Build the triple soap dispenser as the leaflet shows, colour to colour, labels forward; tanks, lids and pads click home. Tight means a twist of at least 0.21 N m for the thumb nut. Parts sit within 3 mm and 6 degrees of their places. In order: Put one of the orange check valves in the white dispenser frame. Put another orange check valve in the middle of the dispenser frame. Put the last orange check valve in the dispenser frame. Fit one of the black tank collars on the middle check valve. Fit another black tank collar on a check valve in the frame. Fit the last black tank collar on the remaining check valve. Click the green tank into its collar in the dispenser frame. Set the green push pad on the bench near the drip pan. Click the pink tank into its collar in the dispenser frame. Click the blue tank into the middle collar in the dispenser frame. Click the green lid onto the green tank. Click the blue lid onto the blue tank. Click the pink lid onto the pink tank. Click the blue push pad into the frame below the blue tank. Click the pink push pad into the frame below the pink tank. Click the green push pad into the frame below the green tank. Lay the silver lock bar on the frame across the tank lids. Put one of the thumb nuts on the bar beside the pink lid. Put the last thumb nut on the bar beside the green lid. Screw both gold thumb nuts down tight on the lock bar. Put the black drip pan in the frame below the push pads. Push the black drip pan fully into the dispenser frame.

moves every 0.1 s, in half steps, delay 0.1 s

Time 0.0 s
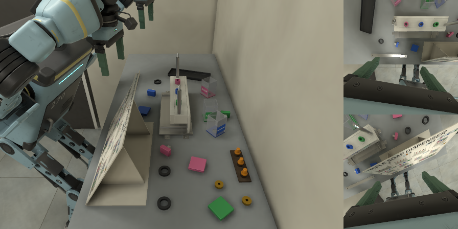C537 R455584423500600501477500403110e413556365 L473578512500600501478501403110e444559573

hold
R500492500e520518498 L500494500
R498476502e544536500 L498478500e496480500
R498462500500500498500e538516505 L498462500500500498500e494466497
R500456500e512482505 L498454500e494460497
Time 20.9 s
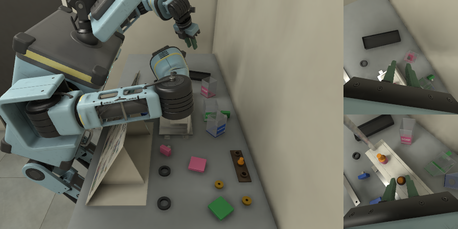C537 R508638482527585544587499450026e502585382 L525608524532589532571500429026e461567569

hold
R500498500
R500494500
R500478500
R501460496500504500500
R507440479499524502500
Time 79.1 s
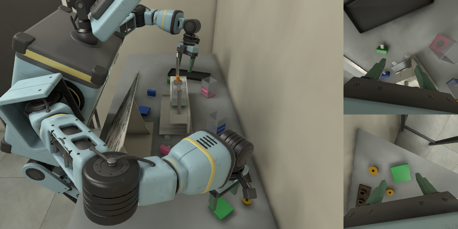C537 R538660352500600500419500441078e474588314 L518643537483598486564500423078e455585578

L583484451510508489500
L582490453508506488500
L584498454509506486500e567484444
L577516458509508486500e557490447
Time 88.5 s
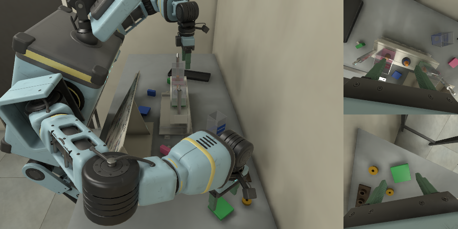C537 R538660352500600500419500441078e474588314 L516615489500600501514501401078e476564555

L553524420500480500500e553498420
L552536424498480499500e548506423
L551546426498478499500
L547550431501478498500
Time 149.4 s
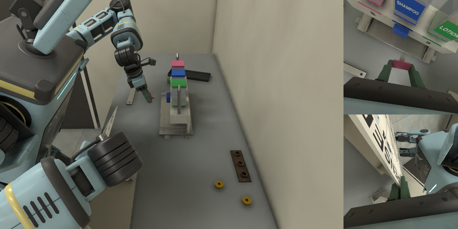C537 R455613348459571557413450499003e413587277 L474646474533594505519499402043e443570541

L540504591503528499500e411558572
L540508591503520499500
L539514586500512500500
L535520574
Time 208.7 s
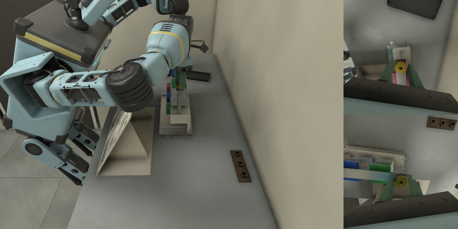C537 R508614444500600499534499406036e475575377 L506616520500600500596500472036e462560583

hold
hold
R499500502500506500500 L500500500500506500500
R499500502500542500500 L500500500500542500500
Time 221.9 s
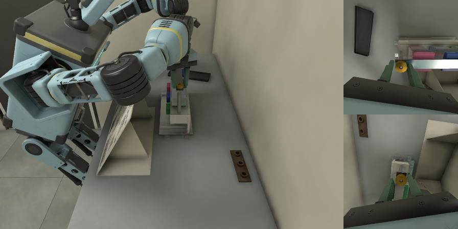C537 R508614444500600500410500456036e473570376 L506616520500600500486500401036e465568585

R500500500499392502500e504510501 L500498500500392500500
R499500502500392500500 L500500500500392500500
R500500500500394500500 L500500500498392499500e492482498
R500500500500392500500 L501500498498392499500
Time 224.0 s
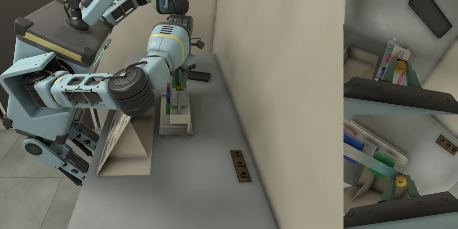C537 R508614444500600500567500425028e476578377 L506616520499600500599501514028e462558582

R500500500500600500500 L500500500500602500500e504516506
R499500502500608500500 L500500500500606500500
R499500502500608500500 L500500500500606500500
R499500502501606498500e494482498 L500500500500608500500e504516506
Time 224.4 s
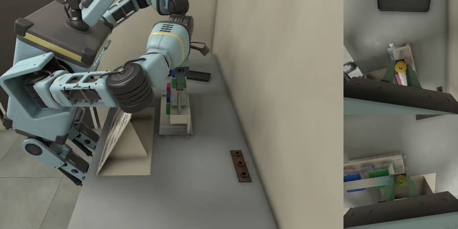C537 R508614444500600499497499400028e475575377 L506616519499600500582501442028e463562583

R499500502501606498500 L500500500500608500500
R499500504501608498500 L500500500500608500500
R499500504503608499500e494482500 L500500500500608500500e505516504
R499500504503608499500 L500500500500608500500
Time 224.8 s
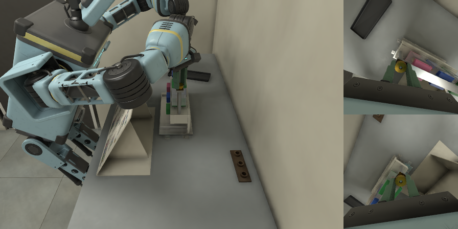C537 R508614443500600499425499434028e474572376 L506616519499600500513500401028e465567584

R501500504503606499500 L500500500500608500500
R501500504501606498500 L499500502500608500500e503512503
R501498504501606498500 L499500502500608500500
R503498505501608498500e491478501 L499500502500608500500
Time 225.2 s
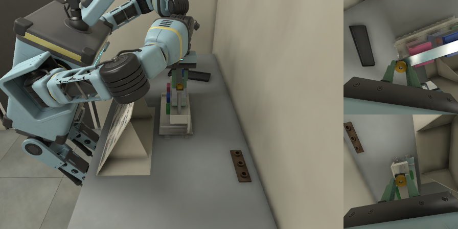C537 R508614443499600499400499509028e472569376 L506616519499600500436500423028e466570585

R503498505501608496500 L499500502500608500500e504512499
R503498505501608496500 L499500502500606500500
R503498505501606498500 L499500502500608500500
R504498506499606497500 L499500502500608500500e504514501
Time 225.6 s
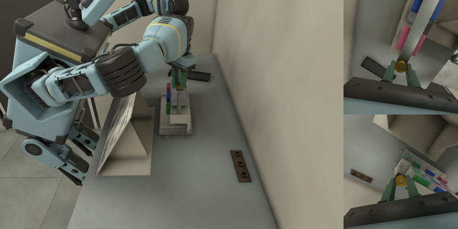C537 R507614443499600500439499579028e471564377 L506616519500600500400500494028e467573585

R505498504499608497500 L499500502500608500500
R505498504499608496500e490474505 L499500502500608500500e502508501
R505498504499608496500 L499500502500608500500
R504498501499608497500 L499500502500608500500
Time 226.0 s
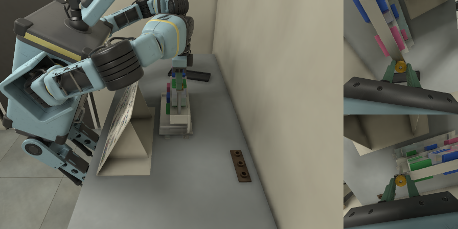C537 R507614444499600500516500599028e469560377 L506616519500600500428499569028e468576585

R504498501499606497500e489474509 L499500502500606500500e502510501
R504498501499606497500 L499500502500608500500
R504498501499608497500 L499500502500608500500
R504498501499608497500e487472513 L499500502500608500500e502508501
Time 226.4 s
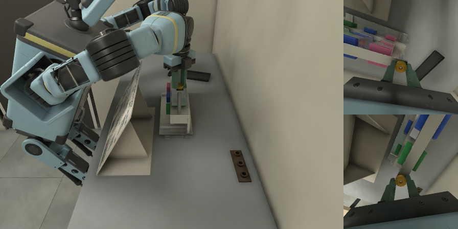C537 R508614444499600500583500556028e467555379 L506616519500600500502500600028e469579584

R503498499498606499500 L499500502500608500500
R503498499501606498500 L499500502500606500500
R503498499501576498500 L499500502500574500500
R500498500498532499500 L499500502500532500500
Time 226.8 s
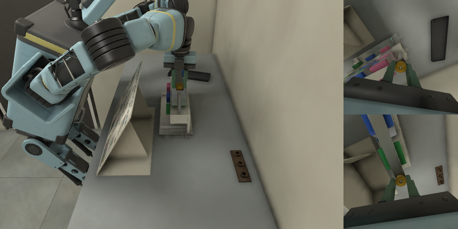C537 R508614444500600500598500481028e464550381 L506616519500600500572500569028e470582584

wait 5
R501496498
hold
hold
R501496498500500500510 L499500502500498500510
R501496498500500500508 L499500502500498500508
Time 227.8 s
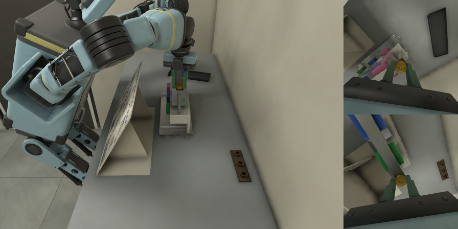C537 R508614444500600500597500474028e464549382 L506616519500600500577500564028e470582584

R498498499
hold
R500500500500486500500 L500500500500488500500e496492501
R500500500500446500500 L500500500500450500500
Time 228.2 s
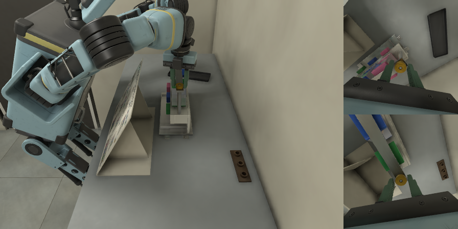C537 R508614444500600500597500474036e464549381 L506616520500600500577500564036e470582584

R500500500500408500500e509516492 L500500500500414500500
R500502500500394500500 L501500498500402500500
R500500500500394500500 L501498498500402500500e496484501
R500502500500392500500 L500500500500400500500
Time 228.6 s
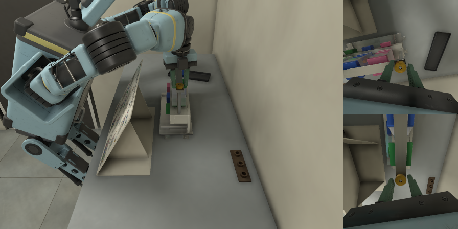C537 R508614444500600500595500532036e466552380 L506616520500600500532500595036e469580585

R500500500500392500500 L500498500500400500500
R500500500500394500500 L500500500500402500500e495488503
R502500501500392500500 L500500500500402500500
R500500500500392500500e509518499 L500500500500400500500
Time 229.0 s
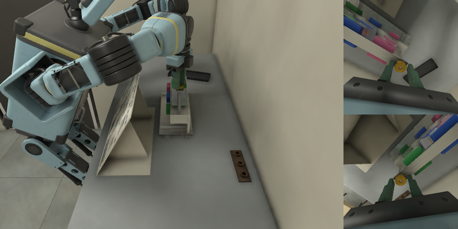C537 R508614444500600500541500591036e468558378 L506616519500600500458500591036e468577585

R500500500500394500500 L500500500500400500500
R500498500500392500500 L500500500500400500500e496488501
R500500500498392499500 L500500500500400500500
R500500500500394500500e507516498 L500498500500402500500e496486499
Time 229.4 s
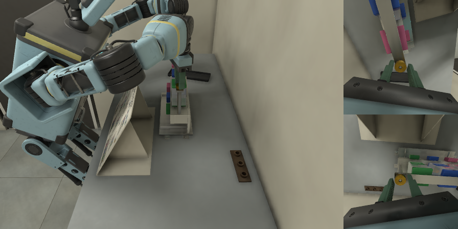C537 R508614444500600500461500592036e470563377 L506616520500600500407500536036e468575585

R500500500500392500500 L500498500498402499500
R500500500500392500500 L500500500498400499500e493484502
R500502500499392502500 L500502500499400502500
R500500500500394500500 L500498500499402502500
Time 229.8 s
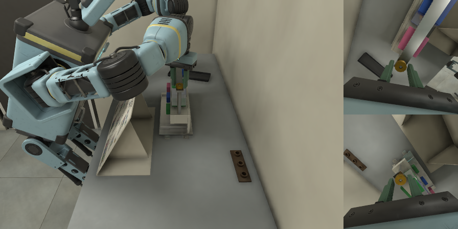C537 R508614444500600500410500543036e472567376 L506616520500600500404500472036e466572585

R500500500500394500500e504512499 L500500500500400500500e494484498
R500500500498392499500 L500500500500400500500
R499498502498392499500 L501498498500402500500
R500500500499392502500 L500500500500400500500e494484498
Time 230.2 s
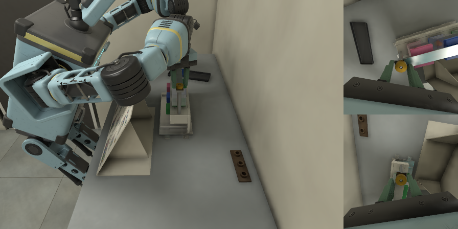C537 R508614444500600500411500454036e473571376 L506616520500600500459500409036e465569585

R502502501499394502500 L500500500500414500500
R500500500500392500500e504510501 L500500500500450500500
R500500500500392500500
R500498500500392500500
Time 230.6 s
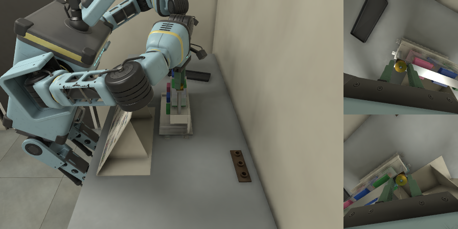C537 R508614444500600500473500404036e474574376 L506616519500600500517501401036e465567584

R500500500500394500500
R500500500500392500500e502506501
R500502500498406499500
R500500500498446499500
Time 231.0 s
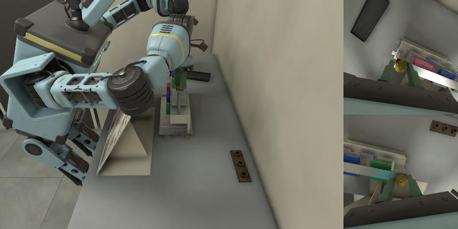C537 R508614444500600500552500415036e475577376 L506616520500600500517500402036e465567584

hold
hold
R500500500500502500483 L500500500500500500483
hold
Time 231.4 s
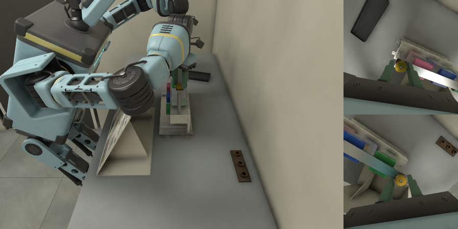C537 R508614444500600500571500430036e475578377 L506616520500600500517500401036e465567584

R500500500500500500500
hold
R500500500500512500500 L500500500500512500500
R500500500500552500500 L500500500500550500500
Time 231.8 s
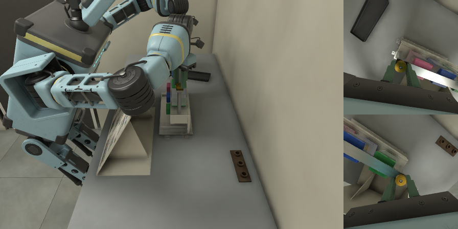C537 R508614444500600500571499429028e475577377 L506616519500600500517500401028e465567584

R500500500500588500500 L499500502500584500500e504510501
R500500500502602501500 L499500502500598500500
R499500502502606501500 L499500502500600500500
R499500502500604500500e494484498 L499500502500600500500e504512501
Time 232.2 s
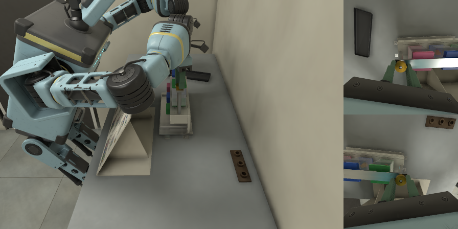C537 R508614444500600499522499402028e475576377 L506616519500600500464500407028e465569585

R499500502501604498500 L499500502500600500500
R499500502501604498500 L499500502500600500500
R499500502503604499500 L499500502500600500500e504510499
R499500504503604499500 L499500502500600500500
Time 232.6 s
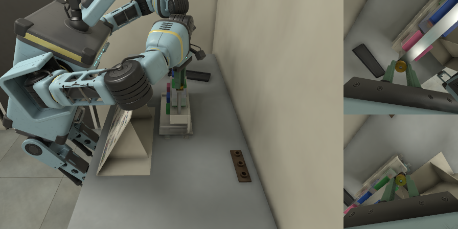C537 R508614443500600499445499416028e474573377 L506616519500600500409500458028e467573585

R499500504501604498500e494482500 L499500502500600500500
R499500504501604498500 L499500502500598500500
R501500504501604498500 L499500502500600500500e502508501
R501500504501604498500e492480499 L499500502501600498500
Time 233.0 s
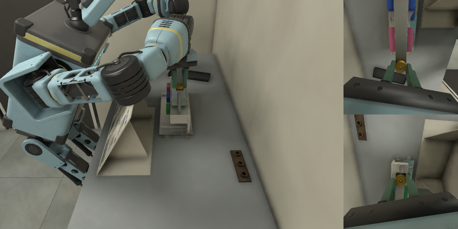C537 R508614443499600499402499480028e473570376 L506616519499600500405499532028e468575585

R501500504501604498500 L499500502500598500500
R501500504501604498500 L499500502500600500500
R501500504501604496500 L499500502500600500500
R503500503501604496500e491478501 L499500502500600500500e502508501
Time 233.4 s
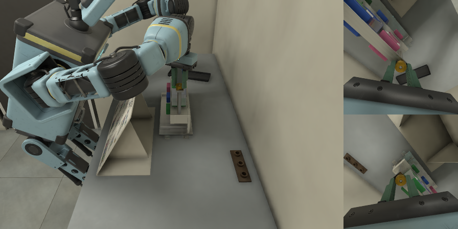C537 R508614443499600499418499557028e472566377 L506616519500600500453500588028e468578585

R503500503501604498500 L499500502500604500500
R503500503499604497500 L499500502500604500500
R503500503499604497500 L501500503500590500500e503508499
R503500503499604497500e489474507 L501502503500552500500
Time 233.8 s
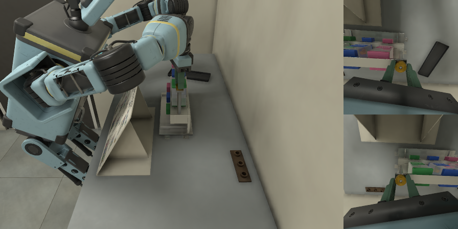C537 R507614444499600500483500598028e470562377 L506616519500600500526500597030e469580584

R504500501499604497500 L499502502500518500500
R504500501500604500500
R502500501500604500500
R502500501499606497500e488472511
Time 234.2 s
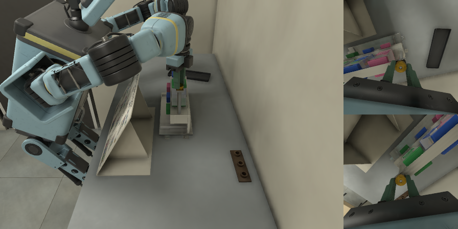C537 R508614444499600500558500582028e468557378 L506616519500600500548500588029e469580584

R502500501498604499500
R502500501500604500500
R502500501500594500500
R500500500500556500500
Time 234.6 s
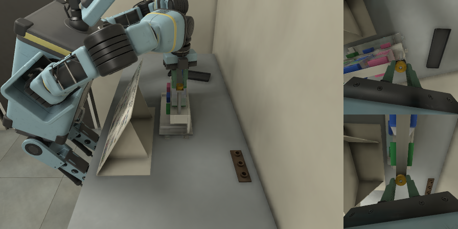C537 R508614444500600500599500517029e466552380 L506616519500600500548500588028e469581584

R500500500
hold
hold
hold
R500500500498524499500e494486506 L502502501500522500500
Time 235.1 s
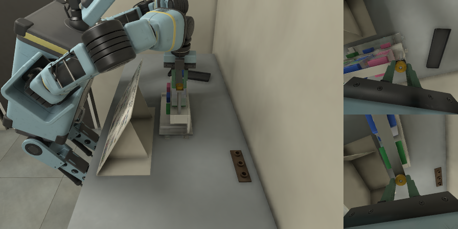C537 R508614444500600500600500493029e465551381 L506616519500600500548500588028e469581585

R500500500498544499500 L502502501500542500500
R500500500500532500500 L499500502500530500500
L499500502500512500500
R500500500500504500500
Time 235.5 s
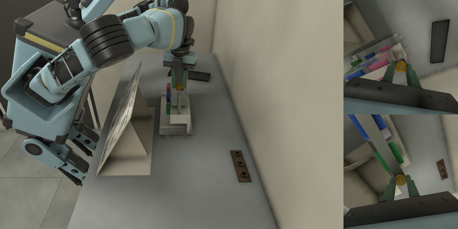C537 R508614444500600499596500473028e464549382 L506616519500600500563500578028e470581584

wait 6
R502502501
hold
hold
L500500500500526500500
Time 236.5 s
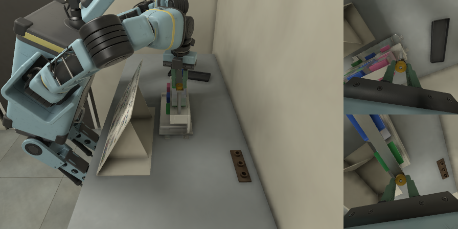C537 R508614444500600500596500472028e464549382 L506616519500600500564500577028e469581584

L500500500500546500500
L500500500500534500500
hold
hold
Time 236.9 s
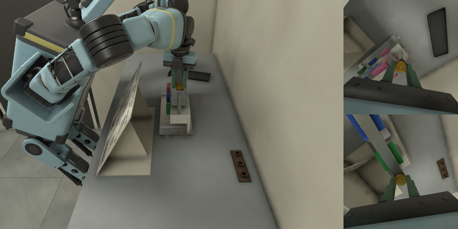C537 R508614444500600499596500472028e464549382 L506616520500600500578500562029e470582584

L500500500500504500500
hold
R502502501500504500500
R502502501500512500500
R502502501500514500500
hold
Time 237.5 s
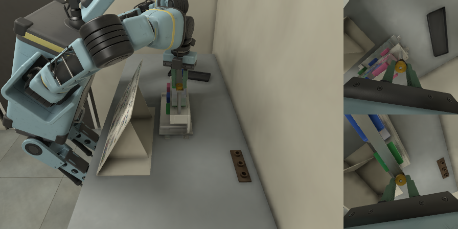C537 R508614444500600499595500469028e464548382 L506616520500600500578500562029e470582584

hold
R500502500500506500514 L500500500500502500514
hold
hold
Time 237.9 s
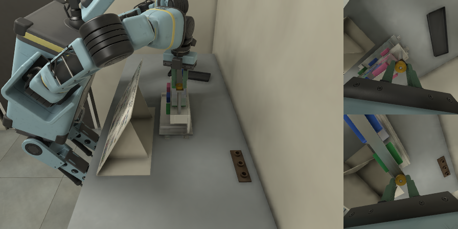C537 R508614444500600499594500467029e464548382 L506616520500600500579500562037e470582584

L502500501
R500498500501500498500
hold
hold
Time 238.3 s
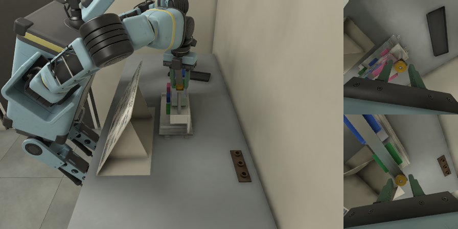C537 R508614444500600499594500465042e464548382 L506616520500600500579500561043e470582584

R500498500
R500494500 L500494500
R500482500502500501500 L500480500500496500500
R496470501503498503500 L501470503500488500500e497480497
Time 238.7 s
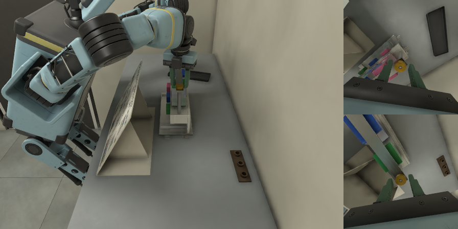C537 R508613444500600500594500465042e463548382 L506615520500600500579500562043e470582584

R482464498515496507500 L505470512500468500500e490474505
R463464496527494513497 L509474524500446500500e481464513
R448470492532492517500 L512484533500432500500e477470520
R438476490534490519500 L514494540500428500500e481488521
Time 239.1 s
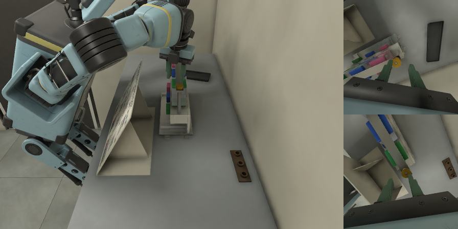C537 R502605443493599514595511469039e461549376 L508608523500600500556500583043e468576585

R436484490536490520500 L517506544500428500500e485502520
R434486489535490522500 L517510544500426500482e485504520
R432488488535490522500 L515514543500426500500e486502518
R432490488533490521500 L516516541500428500500e486504518
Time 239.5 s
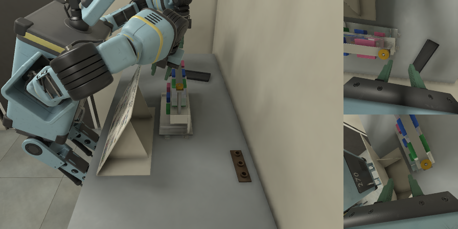C537 R488601441477589538593532482039e455556361 L511610533500600500503500600043e464575590

R438496490531490521500 L515520538500428500500e489506515
R444502492527492519500 L513526538500428500500e489508515
R459508495520494515500 L514530536500428500500e489510515
R475510498513496511500 L514530534500426500500e492510512
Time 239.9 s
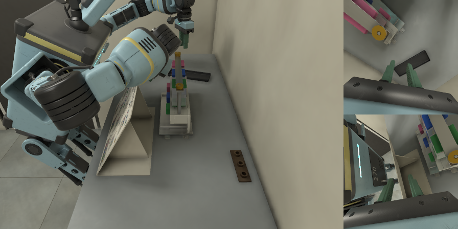C537 R475601439462575555588547497039e449566349 L515615541500600500450500587025e461576594

R490506499506498506500 L513532532500426500500e492510512
L511534531500428500500e492512512
L512536529500428500500e492516512
L510538526500428500500e492512510
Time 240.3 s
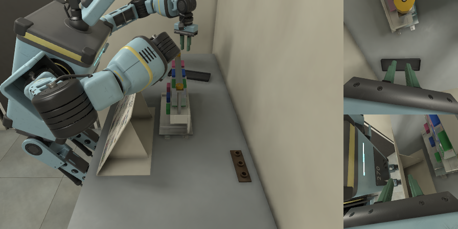C537 R473602439459570558586550500039e447569347 L518622548500600500411500546025e459579597

L508538526500428500500
L511538525500426500500
L511540525500426500500
L509538524500428500500
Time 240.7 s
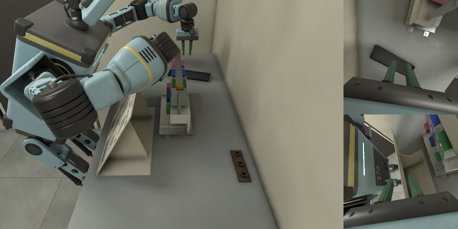C537 R473602439459571557586550500039e447569347 L520631554500600500400500492025e457582599

L509538524500428500500e498512508
L509538524500426500500e496508505
L508540521500426500500e496510505
L506542521500428500500e496512505
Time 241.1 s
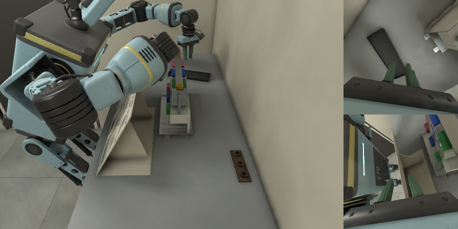C537 R473602439459571557586550500039e447569347 L522639559500600500420500440025e456585600

L506540519500432500500
L506536515500438500500
L503530509500452500500
L503520505500466500500
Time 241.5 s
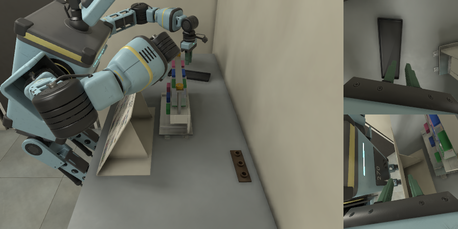C537 R473602439459571557586550500039e447569347 L523648563500600500458500409025e456588601

L502510501500482500500
hold
hold
hold
R491514501501498498500
